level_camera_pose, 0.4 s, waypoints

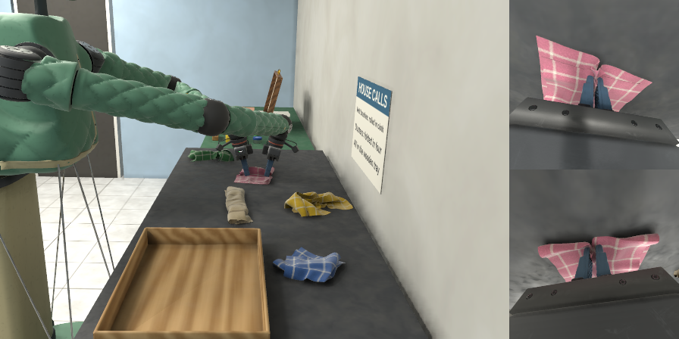R 63 565 1803, -24 97 0, 0 0 -100, 9. L -20 564 1803, 25 97 0, 0 0 100, 5. Base. Camera 1431, 1 29 96, 100 -2 0
R516641701476597500500500400009 L495641701525597500500500600005 B500500500

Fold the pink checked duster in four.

R515641701475597500500500400008 L494641701524597500500500600004
